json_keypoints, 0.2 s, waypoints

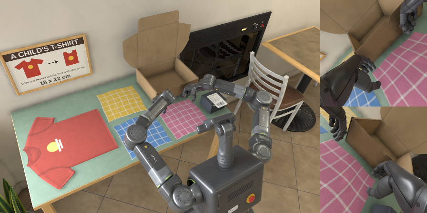R 665 -229 43, 0 -1 -100, 98 19 0, 40, tips 15 19 125, 21 75 125, 4 74 125, -12 75 122, -28 77 109. L 665 -29 42, 0 0 -100, -98 21 0, 40, tips 15 -19 124, 21 -74 125, 4 -74 125, -12 -75 122, -28 -77 109. Base. Camera -236 574 1157, 59 -38 -71, -51 -86 4
{"right": {"points": [664.6, -228.2, 163.2, 635.1, -234.7, 43.2, 694.2, -223.0, 43.1], "thumb": [15.2, 19.3, 124.6], "index": [20.8, 74.8, 125.3], "middle": [4.1, 74.3, 125.4], "ring": [-12.2, 75.2, 121.7], "little": [-27.6, 77.0, 108.9]}, "left": {"points": [666.1, -29.5, 162.5, 636.2, -22.9, 42.6, 694.7, -35.7, 42.3], "thumb": [15.5, -19.3, 124.4], "index": [20.7, -74.0, 125.4], "middle": [4.3, -74.4, 125.2], "ring": [-12.1, -75.3, 121.6], "little": [-27.6, -77.2, 109.0]}, "base": [0.0, 0.0, 0.000]}

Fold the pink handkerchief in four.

{"right": {"points": [665.9, -228.6, 157.9, 636.3, -235.0, 37.9, 696.0, -223.2, 37.9], "thumb": [15.4, 19.0, 124.6], "index": [20.8, 75.0, 125.6], "middle": [3.8, 74.4, 125.4], "ring": [-12.2, 75.8, 121.6], "little": [-27.5, 77.7, 108.9]}, "left": {"points": [668.3, -30.2, 156.9, 638.9, -23.8, 37.0, 696.8, -36.4, 36.8], "thumb": [15.4, -19.7, 124.4], "index": [20.8, -74.2, 125.5], "middle": [4.3, -74.3, 125.2], "ring": [-12.2, -75.6, 121.6], "little": [-27.5, -77.2, 109.0]}}
